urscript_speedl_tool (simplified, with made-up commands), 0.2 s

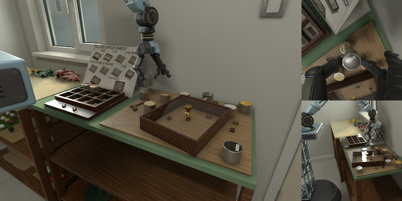R -9 239 877, 3 100 1, 91 -3 40, 48, tips 0 -37 175, 30 101 173, 0 35 177, -30 103 173. Base. Camera 381, 0 40 92, 100 0 0

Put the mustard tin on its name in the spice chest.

speedl(in_tool([-0.029, -0.169, -0.009, -0.01, 0.06, -1.49]), a=5)
rq_move(200)
set_thumb([0.000, 0.000, 0.000])
set_index([0.000, -0.007, 0.003])
set_middle([0.000, 0.000, 0.000])
set_ring([0.000, 0.000, 0.000])
set_base([0.000, 0.000, 0.00])
